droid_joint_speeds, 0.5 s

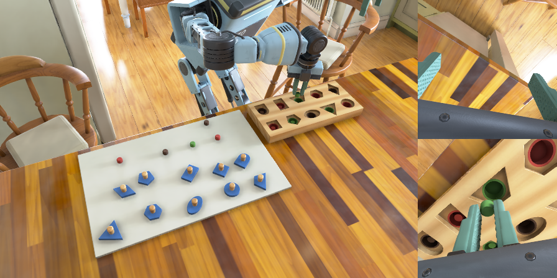R joints 134 33 -100 100 -76 88 -64, 500 -140 81, -1 -1 -100, 76 65 -1, 17. L joints 150 49 -95 93 113 -108 47, 487 292 246, 0 0 -100, 0 100 0, 110. Torso joints 396. Base. Camera 951 -1018 853, -49 46 -74, 69 73 0

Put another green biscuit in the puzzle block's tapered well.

[-0.04, -0.05, 0.00, -0.03, -0.04, -0.03, -0.06, 0.86, 0.00, 0.00, 0.00, 0.00, 0.00, 0.00, 0.00, 0.00, 0.000, 0.000, 0.000, 0.000]
